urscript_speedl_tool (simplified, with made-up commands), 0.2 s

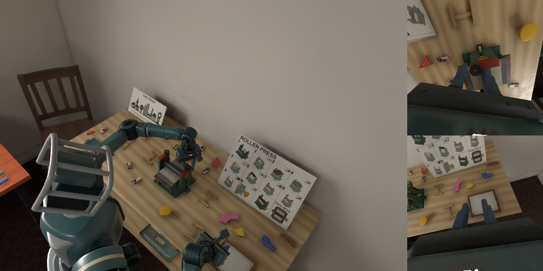R 119 1027 500, 47 72 51, 73 1 -68, 30. L -18 1133 950, 0 100 -1, -92 0 -38, 36. Base. Camera 1298, 3 69 72, 100 -5 0

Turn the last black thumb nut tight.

right: speedl(in_tool([0.000, 0.000, 0.000, 0.00, 0.00, 0.00]), a=5)
right: rq_move(187)
left: speedl(in_tool([0.000, 0.000, 0.000, 0.03, 0.00, -2.14]), a=5)
left: rq_move(171)
set_base([0.000, 0.000, 0.00])
